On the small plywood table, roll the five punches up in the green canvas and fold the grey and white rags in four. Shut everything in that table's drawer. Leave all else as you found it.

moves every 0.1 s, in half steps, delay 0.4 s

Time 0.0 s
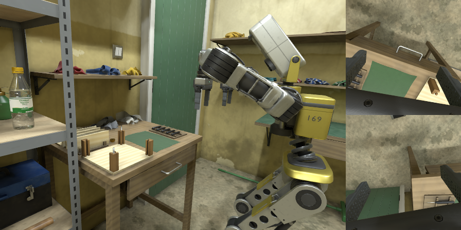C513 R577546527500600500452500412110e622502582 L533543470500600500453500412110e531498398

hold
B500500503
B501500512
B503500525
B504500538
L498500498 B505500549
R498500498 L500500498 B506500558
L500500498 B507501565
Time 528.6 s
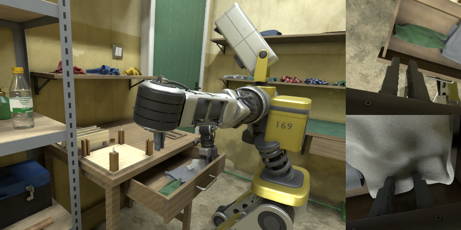C513 R553627481517598489560499580028e586558544 L489573416503600505551494586013e491520341

R494448501500498502500e491468509
R492452495500492502500
R493458489498484504500
R492468481495478506500
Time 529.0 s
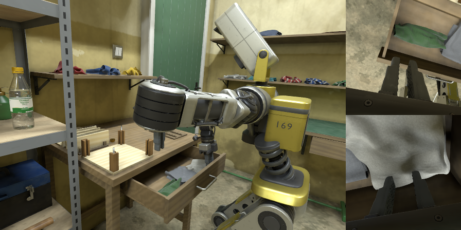C513 R552619482516598488560499580028e585554546 L489573416503600505551494586013e491521341

R492474477495474506500
R492478477497472508500
R492480477497472508500
R492480477495474508500
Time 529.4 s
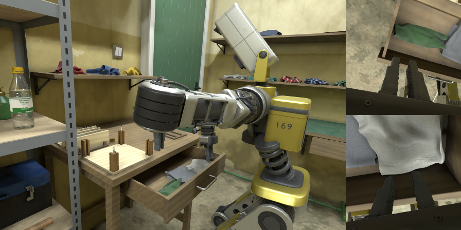C513 R550610480514598489551503586028e582549546 L489573416503600505551494586013e491521341

R492478475495474508500
R492478475495474508500
R492480477497474506500
R492480477497474506500
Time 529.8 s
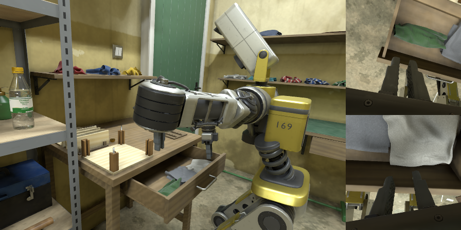C513 R549605475511599489532507594028e577548544 L489573416503600505551494586013e491521341

R492480477495474508500
R492480477495474508500
R492482475495472508500
R494490475497472508500
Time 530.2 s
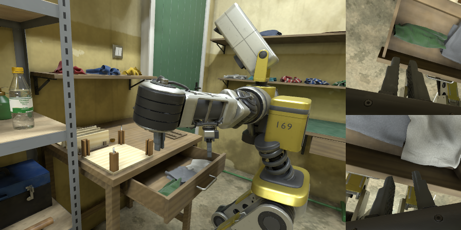C513 R547601469509599488513511599028e572546542 L489573416503600505551494586013e491521341

R498498478499474508500
R500502478499474508500
R500504476499474508500
R500506476497474508500
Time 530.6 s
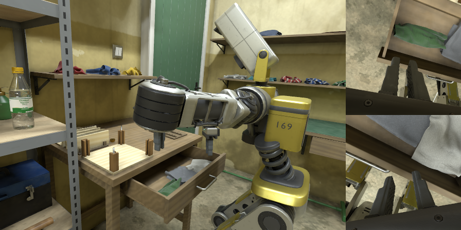C513 R545597464505599487491514599028e568545539 L489573416503600505551494586013e491521341

R500506476497474508500
R500504478499474508500
R498504478499474508500
R498504476499474508500
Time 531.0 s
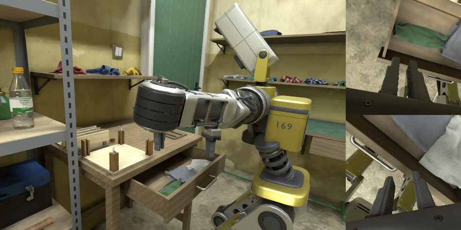C513 R546598459502599487472514595028e564545536 L489573416503600505551494586013e491521341

R500506476499474508500
R500504476499472508500
R500504478497472508500
R498504476497474508500
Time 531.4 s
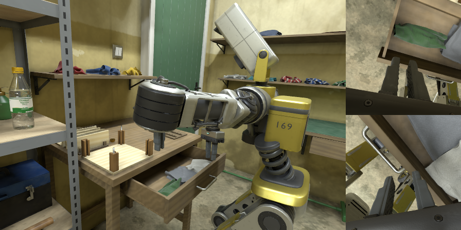C513 R545599454499599486453512587028e560546533 L489573416503600505551494586013e491521341

R500504476499476508500
R500504478499476508500
R500504482499480506500
R499502486499484506500
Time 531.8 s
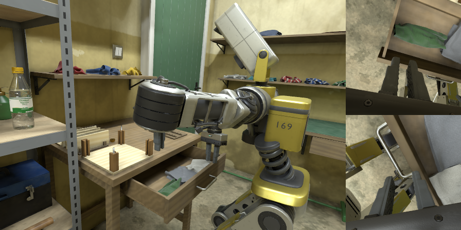C513 R545600449496599484435510576028e557546529 L489573416503600505551494586013e491521341

R499502488500486504500
R501502490500488504500
R501502494500492502500
hold
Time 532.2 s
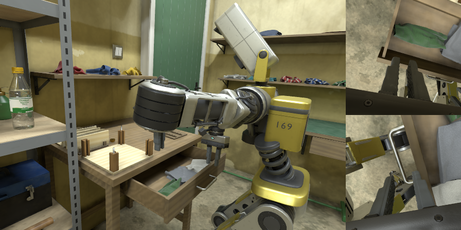C513 R545601445494598483424506565028e555546526 L489573416503600505551494586013e491521341

hold
R500506498
R500512498
R500520496
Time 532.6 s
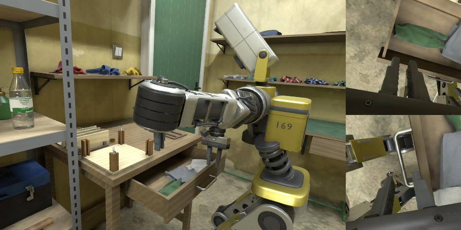C513 R545601443493598483420505560028e554546525 L489573416503600505551494586013e491521341

R501526494
R501534492e501516494
R499540492e501518492
R499544492e501520492
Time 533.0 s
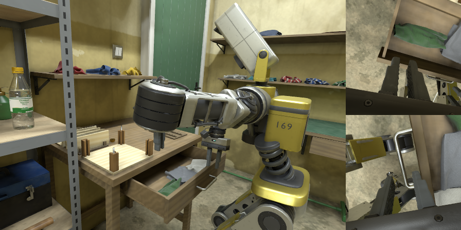C513 R545603443493598483420505560028e554547524 L489573416503600505551494586013e491521341

R501544492
R499542492
R497540494 L500500500
R499536494
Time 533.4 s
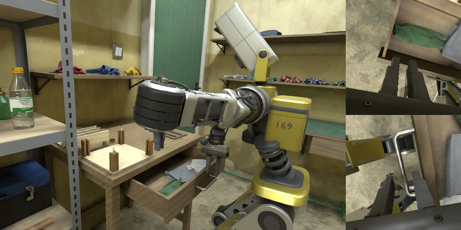C513 R545612441493598483420505560028e554551522 L489573416503600505551494586013e491520341

R499530494
R498522496
R498516498
hold
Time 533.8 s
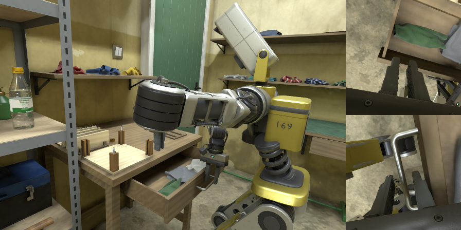C513 R545621440493598483420505560028e555556520 L489573416503600505551494586013e491521341

hold
hold
R500500500500500500495
hold
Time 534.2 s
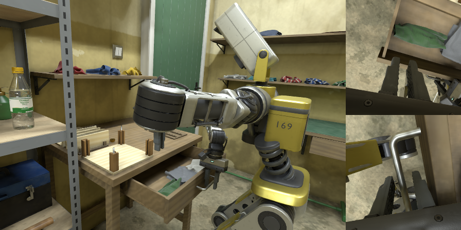C513 R545624439493598483420505560028e555558519 L489573416503600505551494586013e491521341

R500500500500500500495
hold
R500500500500500500495
hold
R500500500500500500496
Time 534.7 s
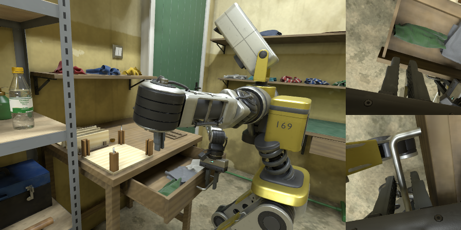C513 R545624439493598483420505560018e555558519 L489573416503600505551494586013e491521341

hold
R500500500500500500497
hold
hold
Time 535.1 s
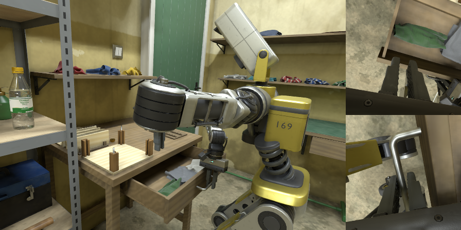C513 R545624439493598483420505560010e555558519 L489573416503600505551494586013e491521341

hold
R496500502500502502500
R493500505
R489500507502502504500
R485500513504502504500
R476500518505502507500
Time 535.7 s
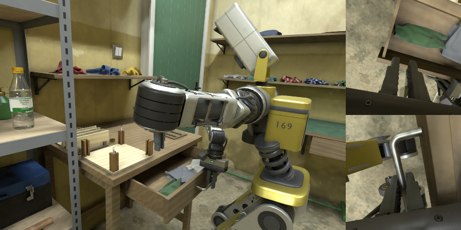C513 R545624439493598483419505559010e555558519 L489573416503600505551494586013e491521341

R470500521507502509500
R468500523507502509500
R468500525507502509500
R463500529509502511500
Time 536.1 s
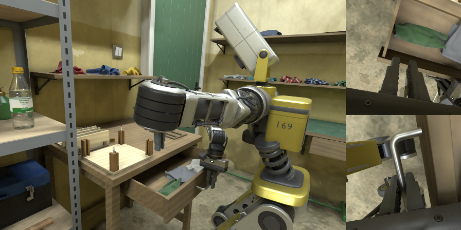C513 R544624440491598483419503559010e555558520 L489573416503600505551494586013e491521341

R459500530509502513500
R459500530511502513500
R461500529511502513500
R466500525511502513500
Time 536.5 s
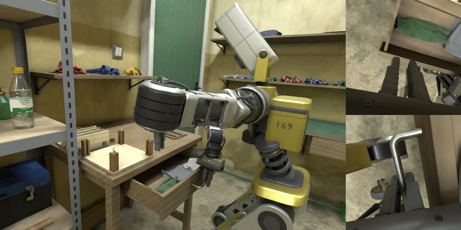C513 R539624443486598487419496559010e555556521 L489573416503600505551494586013e491521341

R466500525509502513500
R468502523509502513500
R468502523509502513500
R472502522511502513500
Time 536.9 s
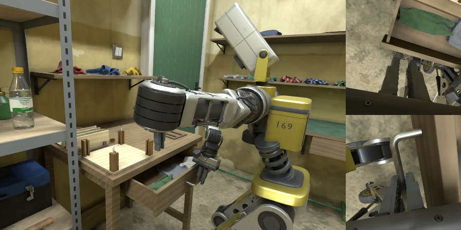C513 R533624448479597493420487558010e554554521 L489573416503600505551494586013e491521341

R472500522511502513500
R472500520509502513500e493490493
R470500521509502513500
R470500521509502513500
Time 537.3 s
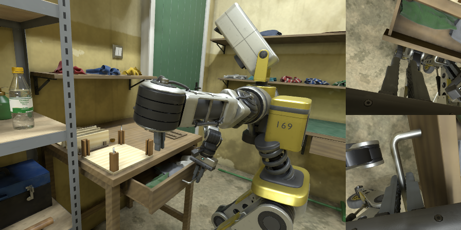C513 R528624451470596499421476557010e554553521 L489573416503600505551494586013e491521341

R470500521511502513500
R472500520511502513500
R472500520509502513500
R472500520509502513500
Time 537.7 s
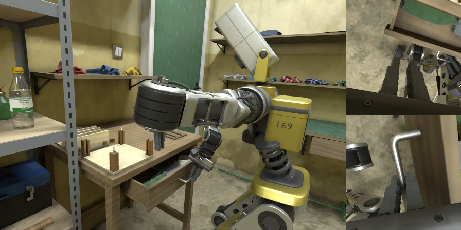C513 R525624454464593503423469556010e553551521 L489573416503600505551494586013e491520341

R470500521509502513500
R470500521509502513500
R470500521511502513500
R470500521511502513500
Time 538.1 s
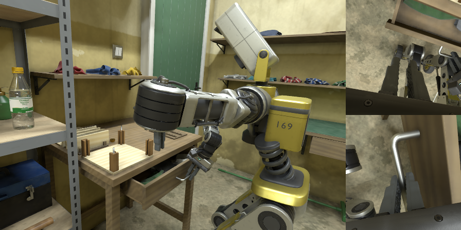C513 R522624456457590508426460554010e552551520 L489573416503600505551494586013e491520341

R470500521509502513500
R470500521509502513500
R470500521509502513500
R470500521509502513500
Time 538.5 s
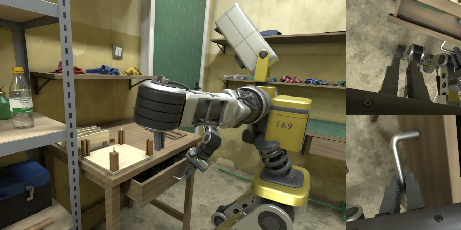C513 R518624459451586513429452551010e551551519 L489573416503600505551494586013e491520341

R470500521509502513500
R470500519509502511500
R472500520507502511500
R474500518507502511500
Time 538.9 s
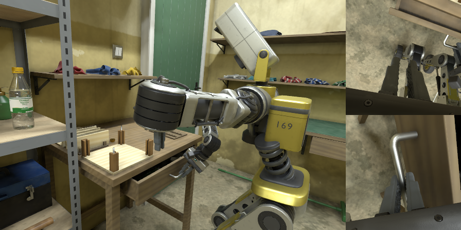C513 R514624462444581517433444549010e551551519 L489573416503600505551494586013e491520341

R476500516505502509500
R481500514505502507500
R481500512505502507500
R483500510503502506500
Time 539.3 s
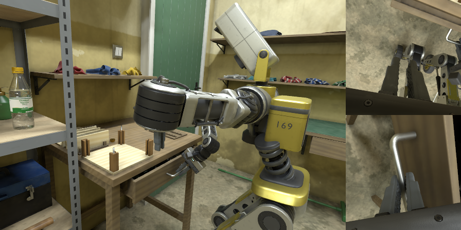C513 R510623465439576521437437546010e551551518 L489573416503600505551494586013e491520341

R485500509
R487500509502502504500
hold
hold
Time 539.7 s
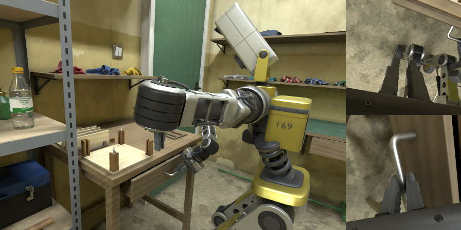C513 R508623466437574523439434544010e550551517 L489573416503600505551494586013e491520341

hold
R487500507
R485500509
R485500511
R483500510
R483500510
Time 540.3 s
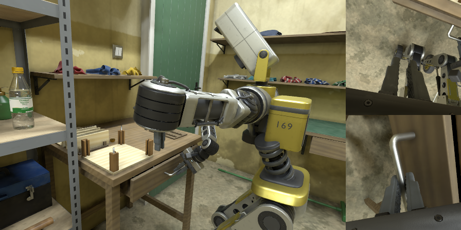C513 R508623466436574524440434544010e550551517 L489573416503600505551494586013e491520341

R483500510
hold
R485500509
R483500510
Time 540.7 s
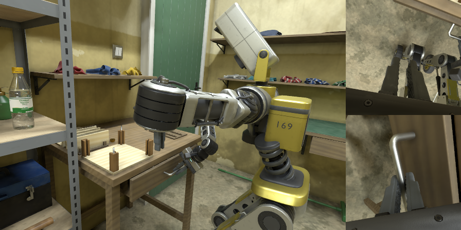C513 R507623467436574524440434544010e551550518 L489573416503600505551494586013e491520341

R483500510
R483500510
R483500510
R483500510
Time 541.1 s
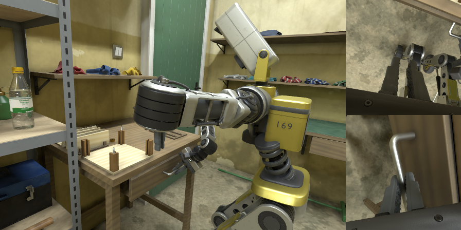C513 R506623468436574524440434544010e551550518 L489573416503600505551494586013e491520341

R483500509
R485500509
R483500509
R483500509
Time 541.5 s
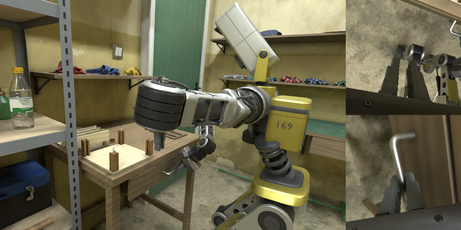C513 R505623469436573524440434544010e551550519 L489573416503600505551494586013e491520341

R483500509
R481500510
R479500512
R479500514
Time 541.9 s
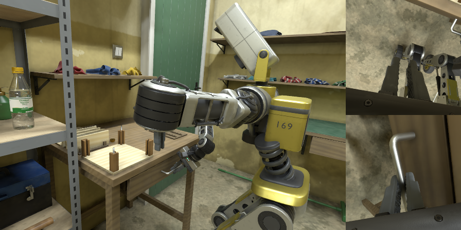C513 R504623469437574524440434544010e551549519 L489573416503600505551494586013e491520341

R476498516
R498500500500500500500
R500498500502502502500
hold
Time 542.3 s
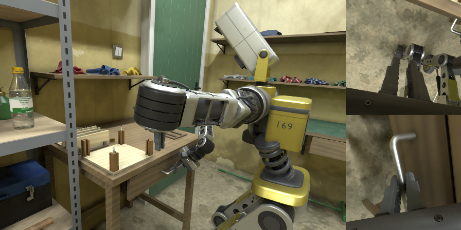C513 R504624469437574523439434544010e551549519 L489573416503600505551494586013e491520341

hold
hold
hold
R498498500500502502518
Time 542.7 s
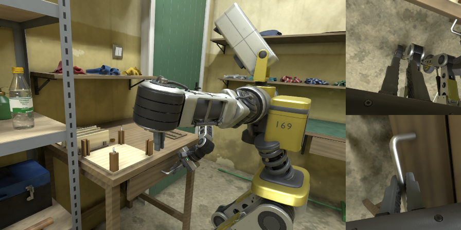C513 R504624469437574524439434544010e551550519 L489573416503600505551494586013e491521341

hold
hold
R502500500
hold
hold
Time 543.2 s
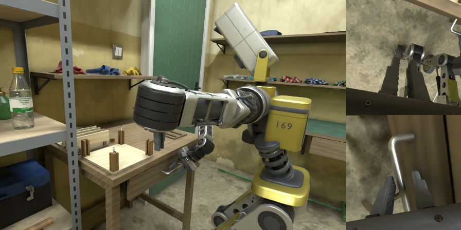C513 R504623469436573524440433545028e551550519 L489573416503600505551494586013e491520341

hold
R504494498
R510488497
R514482495
R521478494
R527472492
R533466495
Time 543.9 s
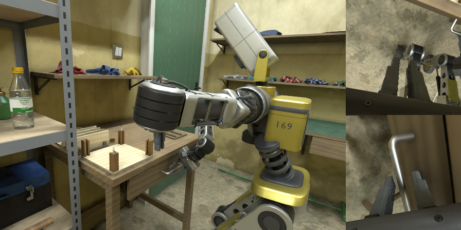C513 R504623469436573524440433545028e551549519 L489573416503600505551494586013e491520341

R540464506496506498500
R545466516490512495500
R529480513492510495500
R510494505
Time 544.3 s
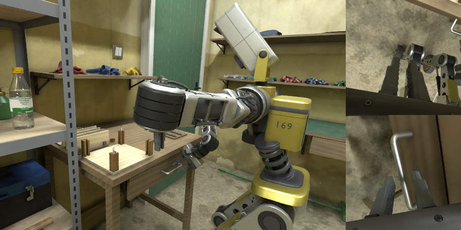C513 R509617468436573524440433545028e551547520 L489573416503600505551494586013e491520341

R500500500500502500500
hold
R504498500500500500540 L500500500500500500540
R521486512494506497540 L500500500500500500540
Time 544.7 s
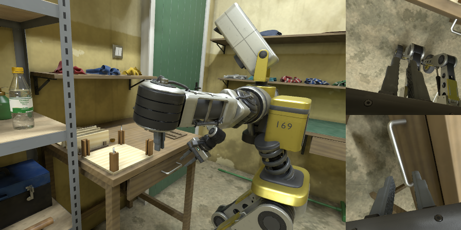C513 R517611470440576524442437551028e553546524 L489573416503600505551494586013e491521341

R542472524488514495534 L500500500500500500540
R552466529487518493500 L500500500500500500518
R554466529487516493500e534482543 L500500500
R554466529487516493500e536480541
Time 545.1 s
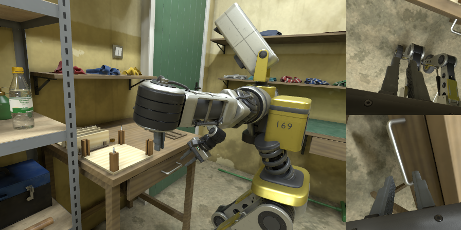C513 R517611470440576524442438552051e554546526 L489573416503600505551494586037e491521341

R554468529487518493500e539484540
R548470526487516493500
R531480517490510495500
R511492507
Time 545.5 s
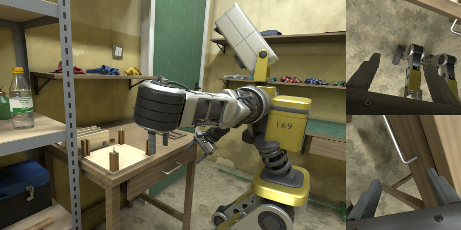C513 R528604476447581523446446565070e562542535 L489573416503600505551494586070e491521341

hold
hold
hold
hold
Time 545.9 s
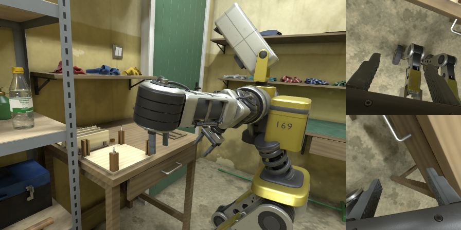C513 R537598481452585521451454574070e568540540 L489573416503600505551494586070e491521341

hold
hold
hold
hold
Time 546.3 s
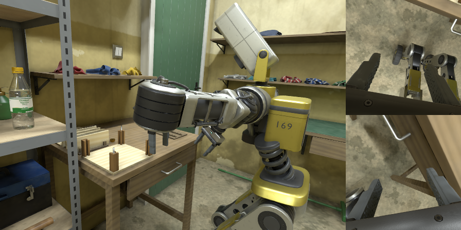C513 R537598481452585521451454574070e568540540 L489573416503600505551494586070e491521341

hold
hold
hold
hold
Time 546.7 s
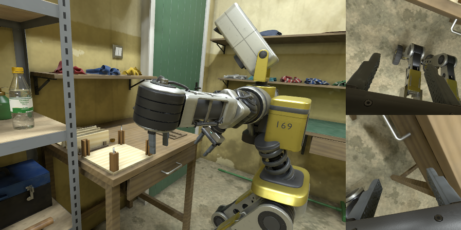C513 R537598481452585521451454574070e568540540 L489573416503600505551494586070e491521341

done
